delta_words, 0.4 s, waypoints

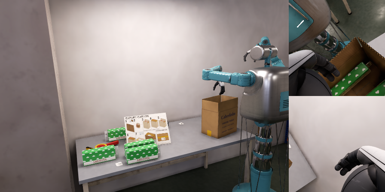R 1075 109 2022, -6 100 7, -66 -9 75, 78, tips 15 0 124, 21 93 125, 4 93 125. L 716 396 1924, -22 91 35, -50 -41 76, 67, tips 15 -6 125, 21 -87 125, 4 -88 126. Base. Camera 1607, -1 21 98, 100 5 0

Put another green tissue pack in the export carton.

R right 0t500500500m500499500 L left 97 up 73 near 108 tipnear 1 close 1t500500500i500500500m500500500 B500500500
